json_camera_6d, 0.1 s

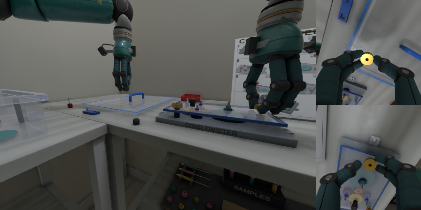R 225 -2 245, 0 98 20, -13 20 -97, 26, tips 0 -22 146, 12 21 147, -12 21 147. L -117 -67 404, -1 98 20, 4 -20 98, 17, tips 0 17 145, 12 -18 146, -12 -17 147. Base. Head 28 12. Camera 103, 0 -98 -21
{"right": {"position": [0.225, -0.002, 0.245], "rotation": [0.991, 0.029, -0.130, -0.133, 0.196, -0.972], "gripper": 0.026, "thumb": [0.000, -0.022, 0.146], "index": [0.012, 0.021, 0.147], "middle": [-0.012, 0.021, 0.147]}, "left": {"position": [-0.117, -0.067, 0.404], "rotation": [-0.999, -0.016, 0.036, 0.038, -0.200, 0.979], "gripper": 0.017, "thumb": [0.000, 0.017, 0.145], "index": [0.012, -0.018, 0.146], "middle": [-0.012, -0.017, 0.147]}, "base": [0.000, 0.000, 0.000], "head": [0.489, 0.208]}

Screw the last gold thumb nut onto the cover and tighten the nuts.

{"right": {"position": [0.224, -0.002, 0.244], "rotation": [0.928, -0.076, 0.365, 0.373, 0.183, -0.910], "gripper": 0.027, "thumb": [0.000, -0.023, 0.146], "index": [0.012, 0.021, 0.147], "middle": [-0.012, 0.021, 0.146]}, "left": {"position": [-0.059, -0.065, 0.393], "rotation": [-0.979, 0.034, -0.202, -0.205, -0.195, 0.959], "gripper": 0.002, "thumb": [0.000, 0.009, 0.142], "index": [0.012, -0.012, 0.144], "middle": [-0.012, -0.010, 0.145]}, "base": [0.000, 0.000, 0.000], "head": [0.489, 0.208]}
